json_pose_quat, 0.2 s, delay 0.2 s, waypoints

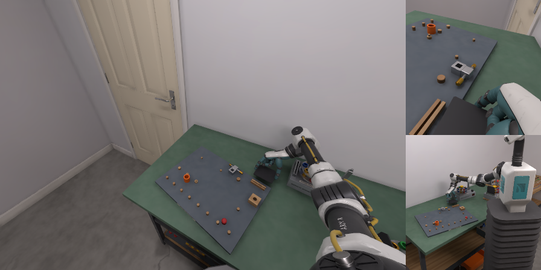R 411 -508 904, -23 37 -90, 86 52 -1, 58, tips 15 -2 124, 15 98 126, 7 45 63, -10 42 56, -22 41 51. Base. Head -22 38. Camera 75 -39 1524, 72 -29 -62, -38 -93 0
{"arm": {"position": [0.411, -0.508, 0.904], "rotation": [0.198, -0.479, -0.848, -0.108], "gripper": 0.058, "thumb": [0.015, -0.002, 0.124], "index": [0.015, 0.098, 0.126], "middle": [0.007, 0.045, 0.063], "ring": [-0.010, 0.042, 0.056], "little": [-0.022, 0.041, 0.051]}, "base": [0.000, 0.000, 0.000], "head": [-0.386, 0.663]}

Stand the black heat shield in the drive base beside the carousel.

{"arm": {"position": [0.415, -0.513, 0.909], "rotation": [0.176, -0.502, -0.841, -0.093], "gripper": 0.043, "thumb": [0.015, 0.020, 0.125], "index": [0.016, 0.078, 0.127], "ring": [-0.010, 0.043, 0.056], "little": [-0.021, 0.041, 0.051]}}
